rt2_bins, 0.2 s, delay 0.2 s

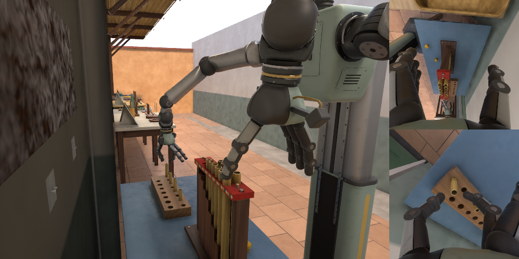R 463 -577 138, 0 1 -100, -77 64 1, 33, tips 0 -27 145, 23 103 129, 0 25 146, -23 103 129. L 476 354 416, -1 -17 -99, 100 -1 -1, 126, tips 0 76 145, 23 -74 147, 0 -74 147, -23 -74 147. Base. Camera 728 721 567, -30 -93 -20, -95 31 0

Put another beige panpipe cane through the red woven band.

0 128 129 121 127 129 126 211 128 134 128 128 128 128 128 123 128 128 128 128 128 128 128 128 128 128 0 128 128 128 128 128 128 128 128 128 128 128 128 128 128 128
